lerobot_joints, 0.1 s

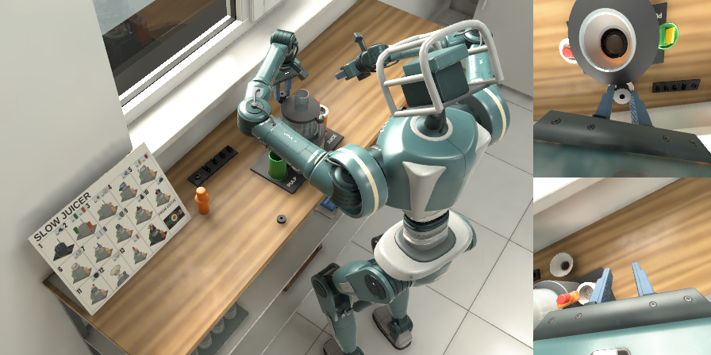R joints 90 47 -95 115 -129 70 70, 542 -166 993, 64 5 -77, 9 -100 1, 36. L joints 96 19 -89 72 -85 94 -129, 545 86 1022, 0 0 -100, 3 100 0, 27. Torso joints 400. Base. Camera -565 865 2271, 53 -34 -78, -55 -84 0
{"right_j1.pos": 90.5, "right_j2.pos": 47.4, "right_j3.pos": -94.8, "right_j4.pos": 114.6, "right_j5.pos": -129.1, "right_j6.pos": 69.6, "right_j7.pos": 70.4, "right_grip.pos": 33, "left_j1.pos": 96.0, "left_j2.pos": 19.3, "left_j3.pos": -89.5, "left_j4.pos": 71.9, "left_j5.pos": -85.4, "left_j6.pos": 94.0, "left_j7.pos": -128.8, "left_grip.pos": 25, "t1.pos": 400.4, "forward.pos": 0.0, "left.pos": 0.0, "turn_left.pos": 0.0}

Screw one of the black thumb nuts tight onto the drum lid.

{"right_j1.pos": 90.5, "right_j2.pos": 47.4, "right_j3.pos": -94.8, "right_j4.pos": 114.6, "right_j5.pos": -129.1, "right_j6.pos": 69.6, "right_j7.pos": 70.4, "right_grip.pos": 33, "left_j1.pos": 96.0, "left_j2.pos": 19.3, "left_j3.pos": -89.5, "left_j4.pos": 71.9, "left_j5.pos": -85.4, "left_j6.pos": 94.0, "left_j7.pos": -129.3, "left_grip.pos": 34, "t1.pos": 400.4, "forward.pos": 0.0, "left.pos": 0.0, "turn_left.pos": 0.0}
